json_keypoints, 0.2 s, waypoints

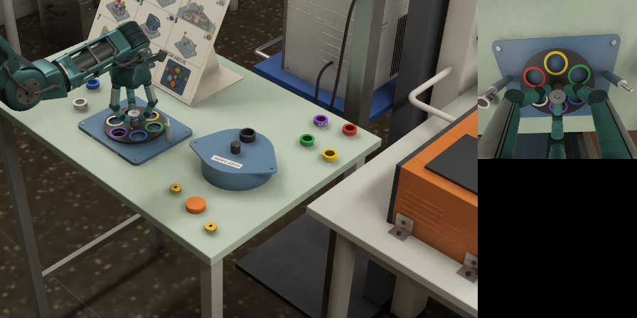R 520 106 930, 0 0 -100, -40 -92 0, 23, tips 0 -20 153, 17 10 153, -16 9 153. Base. Camera -207 -1254 1979, 48 63 -61, 80 -60 1
{"arm": {"points": [520.1, 105.6, 1050.1, 528.5, 125.7, 930.2, 511.2, 86.4, 930.1], "thumb": [0.0, -20.4, 152.7], "index": [17.3, 10.0, 152.9], "middle": [-16.4, 9.5, 152.9]}, "base": [0.0, 0.0, 0.000]}

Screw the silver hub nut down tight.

{"arm": {"points": [520.1, 106.0, 1049.1, 527.5, 116.8, 929.1, 512.0, 95.2, 929.2], "thumb": [0.0, 0.6, 141.7], "index": [-9.7, -5.5, 135.9], "middle": [7.7, -4.6, 136.9]}, "base": [-0.1, 0.0, 0.000]}
